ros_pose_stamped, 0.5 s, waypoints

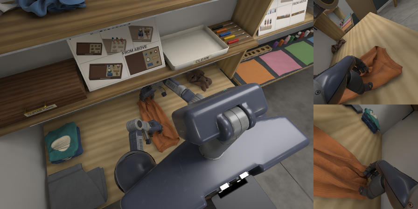R 635 -39 49, 12 -1 -99, 12 99 0, 38, tips 15 20 124, 21 73 125, 4 73 125, -12 74 122, -28 76 109. L 358 27 60, 0 0 -100, -6 100 0, 38, tips 15 -20 125, 21 -73 125, 4 -73 125, -13 -74 122, -27 -76 109. Base. Camera -43 194 1063, 50 -22 -84, -43 -90 -1
right_pose: {position: {x: 0.6350, y: -0.0393, z: 0.0489}, orientation: {x: 0.059, y: 0.996, z: -0.003, w: 0.060}}
right_gripper: {position: 0.0380}
right_thumb: {thumb_x: 0.0152, thumb_y: 0.0202, thumb_z: 0.1244}
right_index: {index_x: 0.0209, index_y: 0.0730, index_z: 0.1252}
right_middle: {middle_x: 0.0044, middle_y: 0.0734, middle_z: 0.1251}
right_ring: {ring_x: -0.0125, ring_y: 0.0737, ring_z: 0.1218}
right_little: {little_x: -0.0280, little_y: 0.0761, little_z: 0.1091}
left_pose: {position: {x: 0.3584, y: 0.0270, z: 0.0595}, orientation: {x: -0.032, y: 0.999, z: 0.000, w: 0.001}}
left_gripper: {position: 0.0379}
left_thumb: {thumb_x: 0.0151, thumb_y: -0.0202, thumb_z: 0.1247}
left_index: {index_x: 0.0206, index_y: -0.0729, index_z: 0.1251}
left_middle: {middle_x: 0.0040, middle_y: -0.0734, middle_z: 0.1248}
left_ring: {ring_x: -0.0129, ring_y: -0.0740, ring_z: 0.1219}
left_little: {little_x: -0.0274, little_y: -0.0756, little_z: 0.1092}
base: {forward: 0.0000, left: 0.0000, turn_left: 0.000}

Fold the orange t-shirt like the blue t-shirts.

right_pose: {position: {x: 0.6355, y: -0.0360, z: 0.0710}, orientation: {x: 0.058, y: 0.996, z: -0.003, w: 0.060}}
right_thumb: {thumb_x: 0.0151, thumb_y: 0.0205, thumb_z: 0.1244}
right_index: {index_x: 0.0209, index_y: 0.0737, index_z: 0.1256}
right_middle: {middle_x: 0.0041, middle_y: 0.0738, middle_z: 0.1246}
right_little: {little_x: -0.0286, little_y: 0.0755, little_z: 0.1094}
left_pose: {position: {x: 0.3579, y: 0.0343, z: 0.0821}, orientation: {x: -0.032, y: 0.999, z: 0.001, w: 0.000}}
left_gripper: {position: 0.0383}
left_thumb: {thumb_x: 0.0150, thumb_y: -0.0204, thumb_z: 0.1247}
left_index: {index_x: 0.0206, index_y: -0.0728, index_z: 0.1248}
left_middle: {middle_x: 0.0041, middle_y: -0.0731, middle_z: 0.1242}
left_ring: {ring_x: -0.0129, ring_y: -0.0742, ring_z: 0.1220}
left_little: {little_x: -0.0270, little_y: -0.0750, little_z: 0.1095}
base: {forward: 0.0000, left: 0.0002, turn_left: 0.000}
